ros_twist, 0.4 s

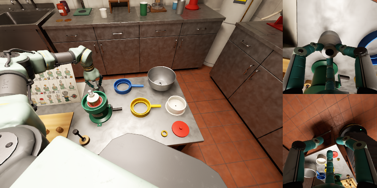R 501 -400 1070, 0 0 -100, -89 45 0, 37, tips 0 -27 147, 23 13 146, -23 13 146. L 476 524 833, 0 0 -100, 98 -20 0, 33, tips 0 24 146, 22 -13 145, -21 -12 145. Base. Head 24 50. Camera 96 32 1411, 58 26 -77, 40 -92 0

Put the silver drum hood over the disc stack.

right_twist: {linear: {x: 0.000, y: 0.000, z: 0.000}, angular: {x: 0.00, y: 0.00, z: 0.00}}
right_gripper: {position: 0.038}
right_thumb: {thumb_x: 0.000, thumb_y: 0.000, thumb_z: 0.000}
right_index: {index_x: 0.000, index_y: 0.000, index_z: 0.000}
right_middle: {middle_x: 0.000, middle_y: 0.000, middle_z: 0.000}
left_twist: {linear: {x: 0.001, y: 0.000, z: 0.013}, angular: {x: 0.00, y: 0.00, z: 0.00}}
left_gripper: {position: 0.018}
left_thumb: {thumb_x: 0.000, thumb_y: -0.006, thumb_z: -0.003}
left_index: {index_x: -0.005, index_y: 0.003, index_z: -0.005}
left_middle: {middle_x: 0.003, middle_y: 0.003, middle_z: -0.003}
cmd_vel: {linear: {x: 0.000, y: 0.000}, angular: {z: 0.000}}
head: {pan: 0.00, tilt: 0.00}
